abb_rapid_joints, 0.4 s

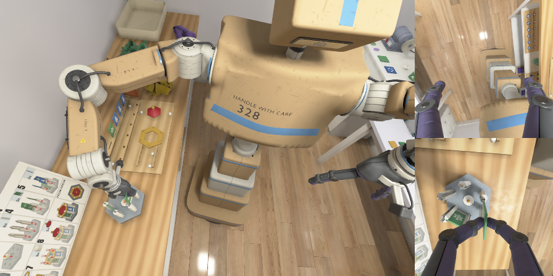R joints 90 56 -112 88 -66 3 21, 376 -426 179, -1 4 -100, -18 98 5, 0, tips 0 -6 145, 0 9 146. L joints 147 24 -102 110 -83 52 -96, 294 183 533, 0 0 -100, 0 -100 0, 126, tips 0 75 146, 0 -74 147. Torso joints 661. Base. Camera 506 -143 972, -50 -4 -86, -23 97 8
T_ROB_R: MoveAbsJ [89.6,56.3,-112.2,88.2,-66.5,2.8,21.5], vmax, fine, tool0;
T_ROB_R: g_MoveTo 0.0;
T_ROB_R: Set_thumb [0.0,-5.9,145.3];
T_ROB_R: Set_index [0.0,8.6,146.2];
T_ROB_L: MoveAbsJ [146.8,23.5,-102.4,110.2,-83.4,52.2,-95.9], vmax, fine, tool0;
T_ROB_L: g_MoveTo 126.1;
T_ROB_L: Set_thumb [0.0,74.6,146.0];
T_ROB_L: Set_index [0.0,-74.0,146.6];
Set_torso [661.4];
Set_base [0.0,0.0,0.0];

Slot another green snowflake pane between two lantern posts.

T_ROB_R: MoveAbsJ [82.5,53.4,-112.9,82.4,-60.0,1.7,19.1], vmax, fine, tool0;
T_ROB_R: Set_thumb [0.0,9.9,136.1];
T_ROB_R: Set_index [0.0,-15.0,132.7];
Set_base [0.1,0.0,0.0];
